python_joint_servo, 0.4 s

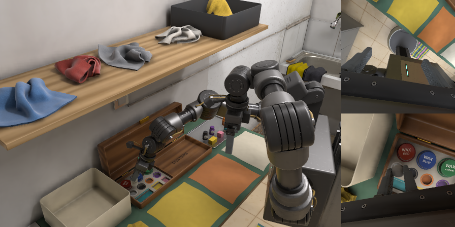R joints 102 -14 -110 53 -64 2 150, 677 77 109, 43 8 -90, 19 -98 0, 22. L joints 170 25 -105 117 -70 73 -173, 275 157 455, 0 0 -100, 1 -100 0, 110. Torso joints 666. Base. Camera 188 1019 1060, 28 -81 -52, -94 -33 0
right.servo_j([1.784, -0.251, -1.928, 0.923, -1.124, 0.028, 2.616])
right.gripper.move(0.022)
left.servo_j([2.964, 0.433, -1.838, 2.051, -1.218, 1.270, -3.021])
left.gripper.move(0.110)
torso.move(0.666)
base.move(0.000, 0.000, 0.000)

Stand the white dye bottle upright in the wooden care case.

right.servo_j([1.735, -0.301, -1.955, 0.834, -1.095, 0.025, 2.587])
right.gripper.move(0.017)
left.servo_j([2.964, 0.434, -1.837, 2.051, -1.217, 1.270, -3.019])
